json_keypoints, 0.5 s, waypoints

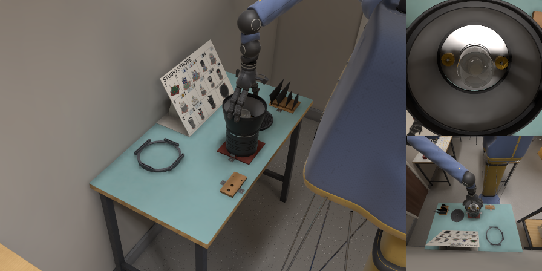R 575 -341 995, 1 2 -100, 0 100 2, 152, tips 0 -101 171, 15 99 173, -15 99 173. Base. Camera -36 996 2070, 40 -65 -65, -85 -52 0
{"arm": {"points": [574.3, -343.9, 1114.5, 574.7, -427.4, 992.7, 575.2, -255.1, 996.5], "thumb": [0.0, -101.1, 171.0], "index": [15.2, 99.2, 172.8], "middle": [-15.2, 99.2, 172.8]}, "base": [0.0, 0.0, 0.000]}

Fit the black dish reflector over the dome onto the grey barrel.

{"arm": {"points": [573.7, -344.0, 1106.6, 574.3, -427.6, 984.7, 574.8, -255.3, 988.4], "thumb": [0.0, -65.8, 182.3], "index": [15.2, 71.8, 182.3], "middle": [-15.2, 67.7, 182.6]}}
